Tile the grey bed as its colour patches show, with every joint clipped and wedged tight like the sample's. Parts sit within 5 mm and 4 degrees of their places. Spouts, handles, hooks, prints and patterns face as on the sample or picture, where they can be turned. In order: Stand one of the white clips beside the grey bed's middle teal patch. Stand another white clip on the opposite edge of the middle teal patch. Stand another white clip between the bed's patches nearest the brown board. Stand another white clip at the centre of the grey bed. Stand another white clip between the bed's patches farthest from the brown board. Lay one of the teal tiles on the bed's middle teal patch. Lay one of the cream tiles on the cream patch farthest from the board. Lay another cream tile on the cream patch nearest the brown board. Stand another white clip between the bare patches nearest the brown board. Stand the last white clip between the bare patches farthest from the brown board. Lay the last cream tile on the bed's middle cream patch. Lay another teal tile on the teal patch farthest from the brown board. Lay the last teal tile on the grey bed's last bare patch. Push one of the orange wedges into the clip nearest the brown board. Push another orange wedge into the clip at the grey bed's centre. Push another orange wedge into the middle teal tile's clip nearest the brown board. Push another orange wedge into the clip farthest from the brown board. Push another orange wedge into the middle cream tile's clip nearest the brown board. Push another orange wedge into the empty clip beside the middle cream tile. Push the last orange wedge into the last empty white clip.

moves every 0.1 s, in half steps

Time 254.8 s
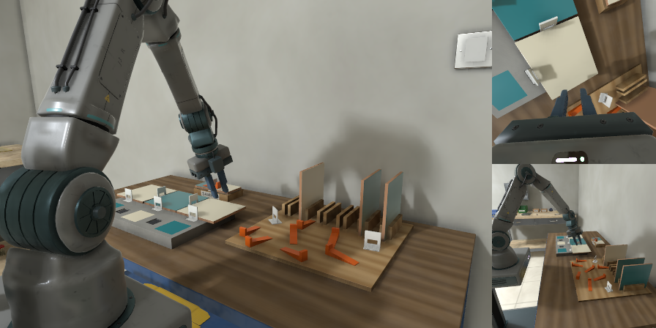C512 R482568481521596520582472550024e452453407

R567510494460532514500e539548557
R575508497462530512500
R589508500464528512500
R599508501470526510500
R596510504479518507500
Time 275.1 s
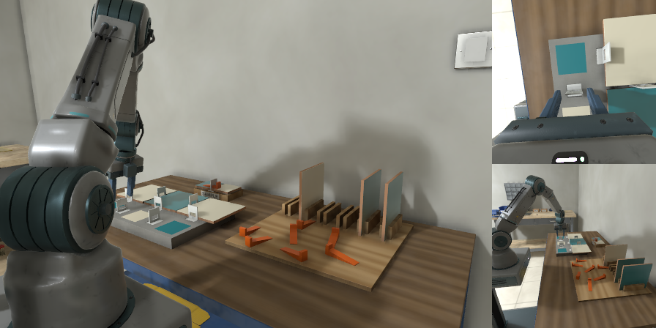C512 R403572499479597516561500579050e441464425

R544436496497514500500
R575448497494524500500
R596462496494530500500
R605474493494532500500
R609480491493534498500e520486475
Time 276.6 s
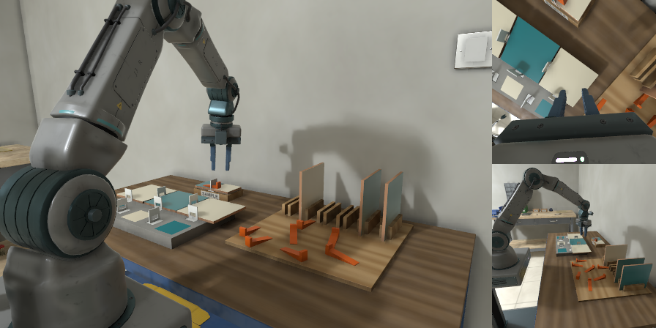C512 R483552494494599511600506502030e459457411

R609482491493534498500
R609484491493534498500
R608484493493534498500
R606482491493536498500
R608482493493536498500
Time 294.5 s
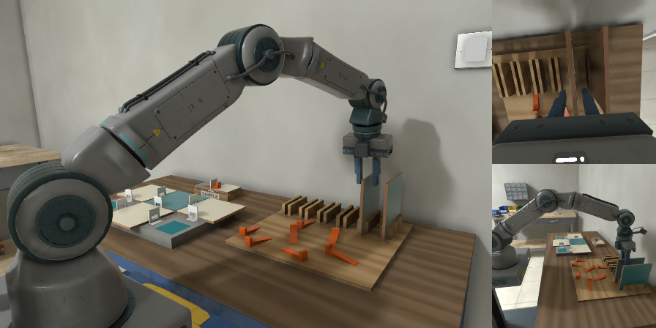C512 R578557463511598514578500438030e502482405

hold
R500500500500500500470
hold
hold
hold
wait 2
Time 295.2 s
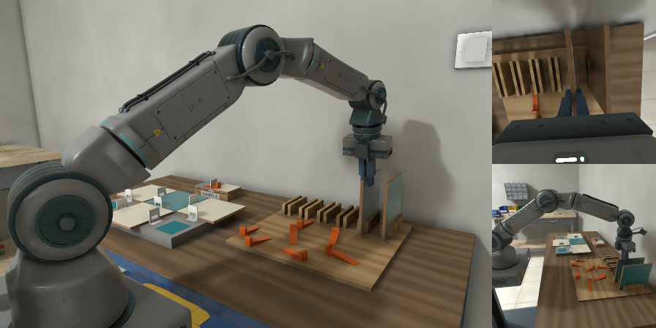C512 R578558463511598514578500438008e502482405

R500490500
R500478500
R499454499
R494438494
R482432476
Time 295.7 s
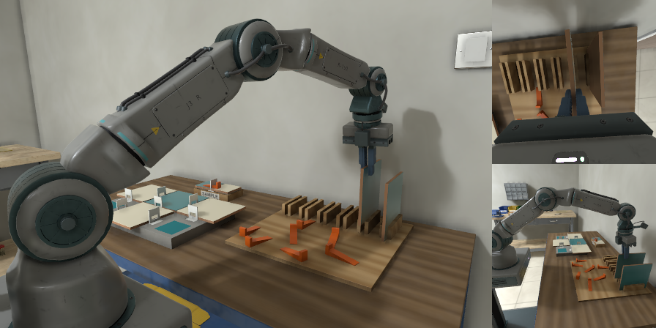C512 R577548462511598514578500438008e500480404

R462442459501498499500
R434462455501496496500
R411482466502494493500
R398496485502492490500
R395500502502492490500
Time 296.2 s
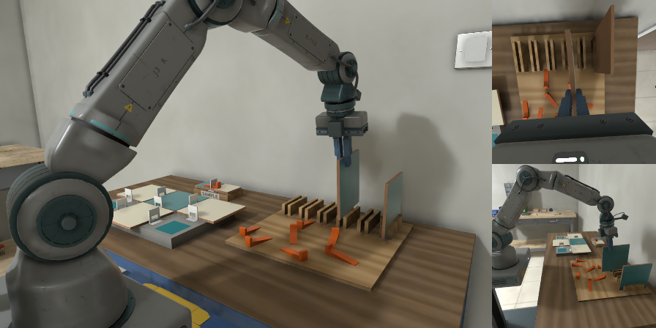C512 R557543454516597515581496442008e484460394

R394504514502490490500
R394506520502488487500
R392506521503488486500
R392504521503488486500
R394504523502486484500
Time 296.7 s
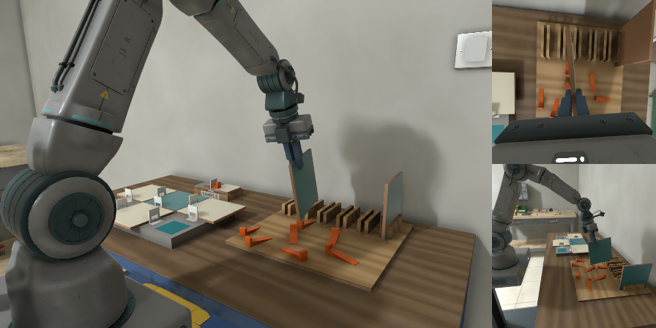C512 R528545460526595519586486450008e464448390

R394506523503486483500
R394506523503484483500
R394504523502482482500
R395504524503482480500
R394504526505482479500
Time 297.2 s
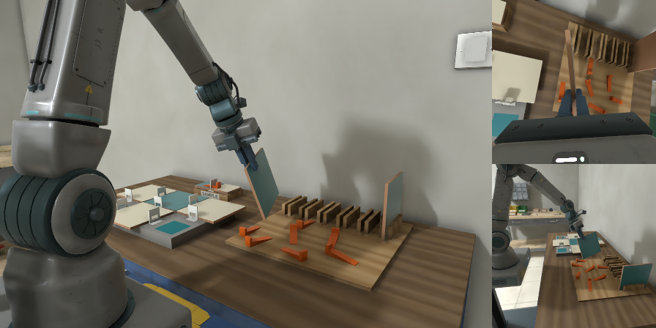C512 R500547466539588526589471463008e448444387

R394504523505482479500
R394504523503480477500
R395504524505478476500
R394504526505478476500
R394504526505478473500
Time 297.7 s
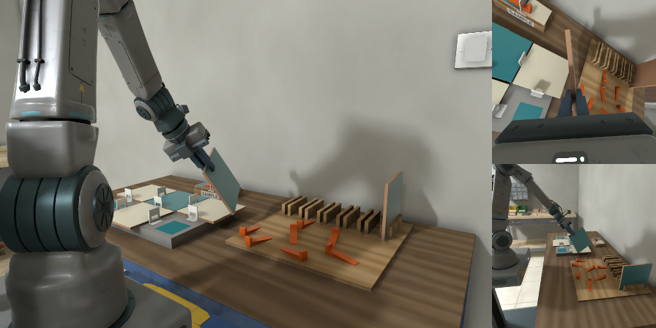C512 R472548473551578537586453479008e436443387

R394504526505478473500
R394504526506476472500
R394502526505474470500
R392502527505474468500
R392502527505474468500
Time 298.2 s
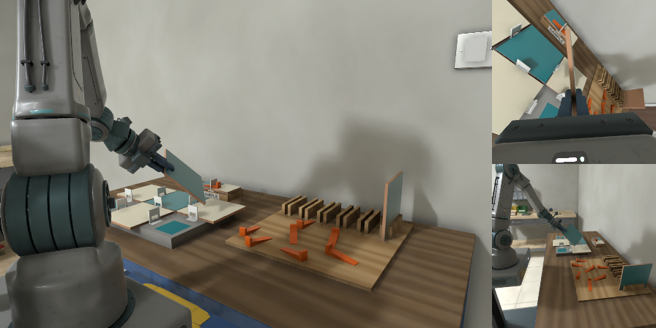C512 R444550480560560552573431495008e425446394

R392502527505472468500
R391500525506472466500
R391502525506470466500
R389502527506470466500
R391502525506468463500
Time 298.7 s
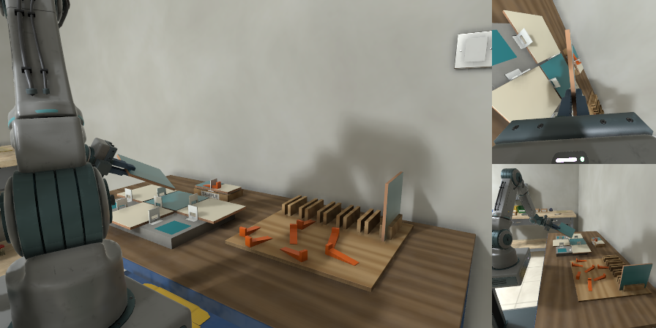C512 R417550486560541569551414507008e410454404

R389502524508468462500
R392506524506470463500
R399514523505472465500
R415532519505476470500
R433548515506480477500
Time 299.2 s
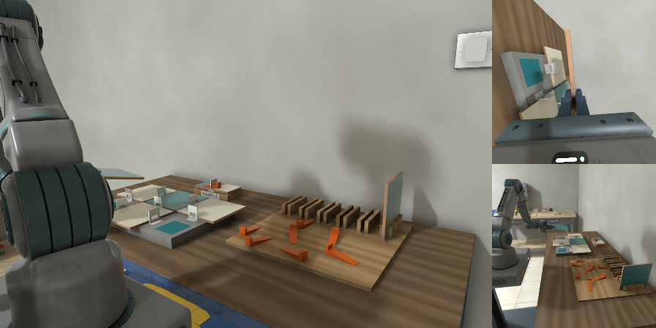C512 R388556493548519586516402513008e393466411

R459554509504486484500
R479548504
R493534501503498497500
R497522500
R501510499501500499500
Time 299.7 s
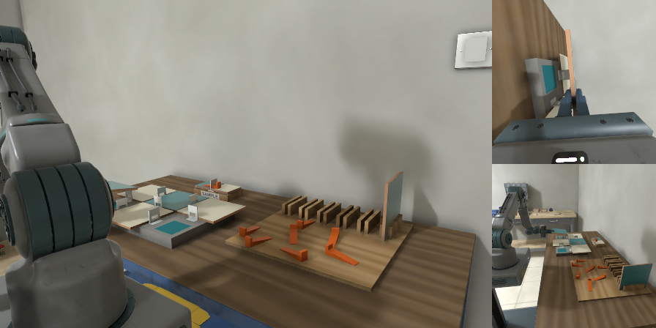C512 R384566494545516588510401512008e385477417

hold
hold
hold
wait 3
R499506504504500499500
R498514507
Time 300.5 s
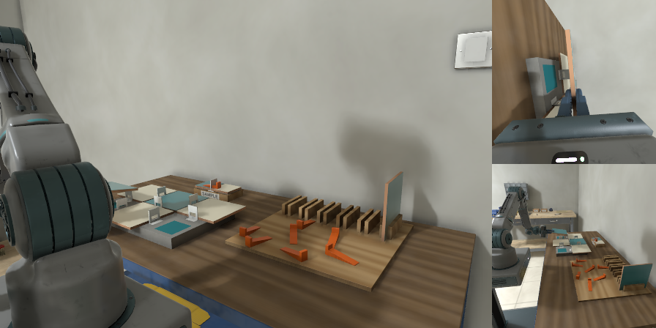C512 R384567494545516588510401512008e384478417

R501526507504500499500
R506530503
R507534502
R506532500
R504526499
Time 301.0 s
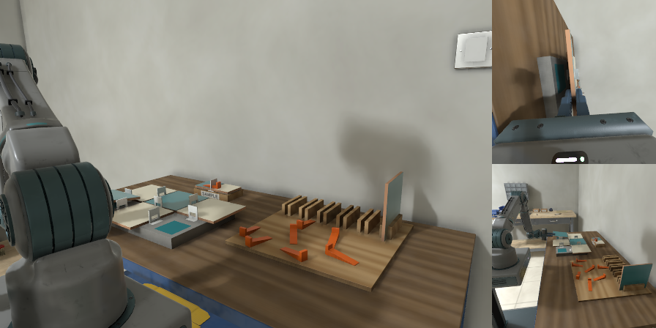C512 R385575495545515588510401512008e382485421

R504520499
R506512500
R506506500
hold
R503498500
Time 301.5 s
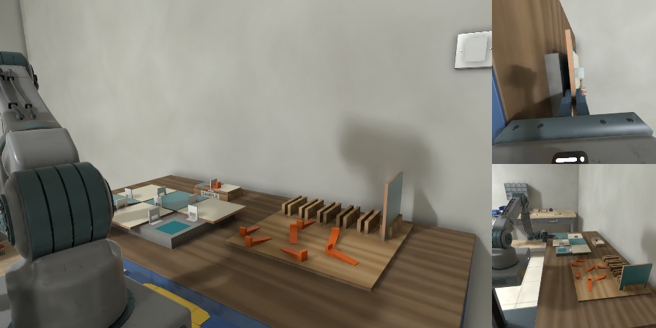C512 R386579495545515588510401511008e381488422

hold
hold
R501500501500502500540
R501500501500502500540
R501500501500500500540
R500498500500500500517
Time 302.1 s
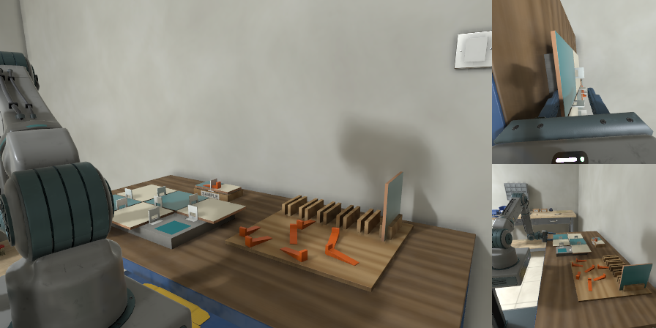C512 R386579496545515588510401512064e381488423

hold
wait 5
R501502499
hold
hold
hold
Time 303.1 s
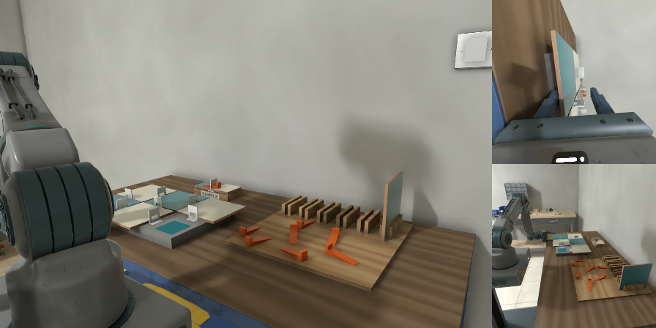C512 R386579495545515588510401512063e381488423

R496498490
R489498480e486496486
R483496469
R482494462500498500467
R499480465494496497500
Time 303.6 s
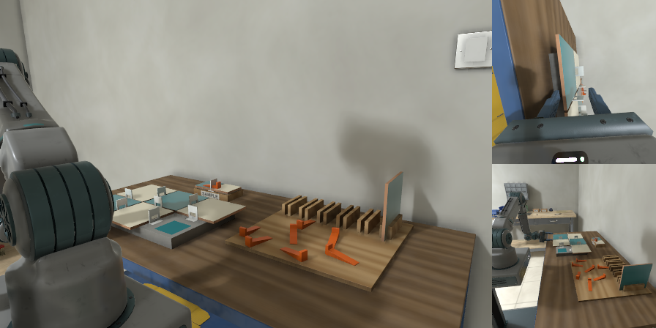C512 R383578488544515588510401512040e378486419

R523464472487492496500
R557464484476484493500
R582476490468476490500
R598484491462474487500
R601488491461472485500
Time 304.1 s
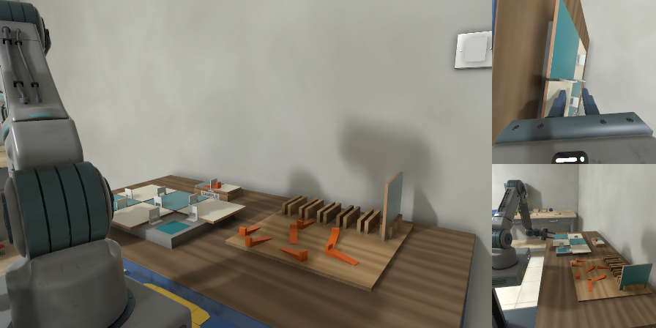C512 R401571485530535589496408538030e394468414

R603488494461472485500
R605488496461472488500
R603488497463474488500
R603488494465474487500
R602488490466476488500
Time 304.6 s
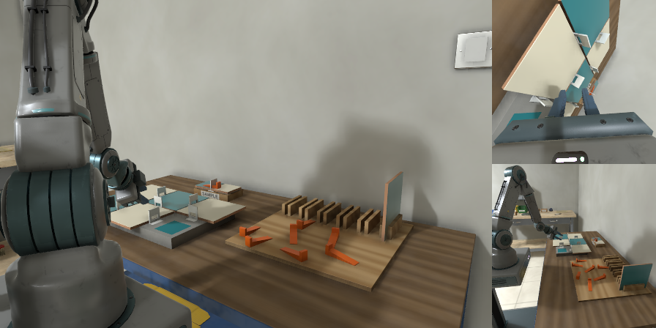C512 R428568483515561578473427563030e420452406

R602488481468480490500
R585490481475484491500e587478463
R565494484480486494500e589486471
R555494485484488496500e577490473
R558490482484488496500e565492470
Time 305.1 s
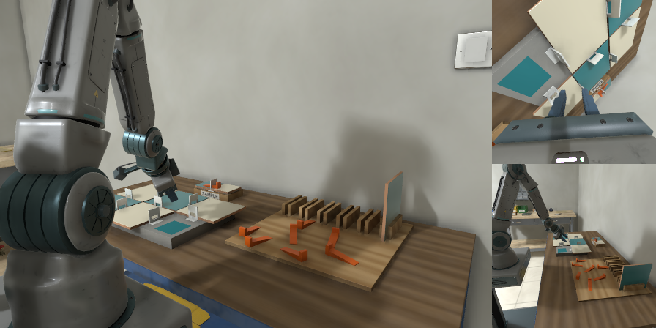C512 R448566479509575566459443571030e442446396

R570488480483488494500e561492465
R584488477480486494500e556494463
R595488474476484493500
R602486473475484491500
R605484476476484493500
